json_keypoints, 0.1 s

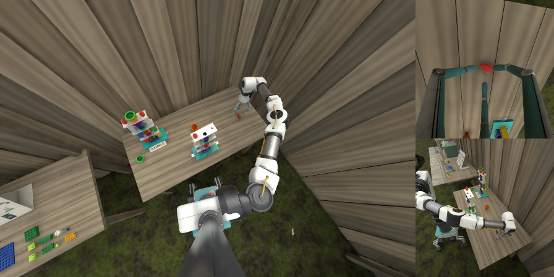R 666 -429 65, -12 3 -99, -98 18 12, 48, tips 0 -31 199, 26 15 200, -26 15 199. Base. Camera 114 -23 1082, 35 -8 -93, -23 -97 0
{"arm": {"points": [680.9, -432.3, 184.5, 699.8, -435.1, 61.2, 632.9, -423.1, 69.7], "thumb": [0.0, -30.7, 199.3], "index": [26.5, 15.4, 199.6], "middle": [-26.4, 15.3, 199.2]}, "base": [0.0, 0.0, 0.000]}

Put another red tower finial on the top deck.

{"arm": {"points": [681.6, -433.8, 176.0, 701.1, -437.3, 52.8, 634.4, -424.5, 60.9], "thumb": [0.0, -30.6, 199.1], "index": [26.6, 15.5, 199.5], "middle": [-26.5, 15.4, 199.2]}, "base": [-0.1, -0.1, 0.000]}
